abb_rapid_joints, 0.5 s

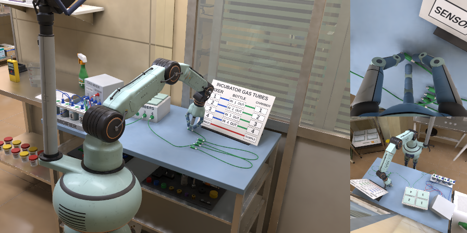R joints 14 60 58 19 57 85, 658 -104 29, 9 24 -97, -33 -91 -25, 20, tips 0 -18 147, 15 9 146, -16 9 147. Torso joints 314. Base. Camera -1013 -704 897, 84 35 -42, 41 -91 5
MoveAbsJ [14.3,60.3,57.7,18.9,57.2,85.4], vmax, fine, tool0;
g_MoveTo 19.6;
Set_thumb [0.0,-18.0,146.7];
Set_index [15.1,8.9,146.3];
Set_middle [-15.6,8.8,146.7];
Set_torso [313.5];
Set_base [0.0,0.0,0.0];

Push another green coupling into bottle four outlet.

MoveAbsJ [14.1,60.9,57.8,19.1,56.5,85.2], vmax, fine, tool0;
g_MoveTo 20.1;
Set_thumb [0.0,-18.3,146.8];
Set_index [15.2,9.1,146.3];
Set_middle [-15.3,8.4,146.7];
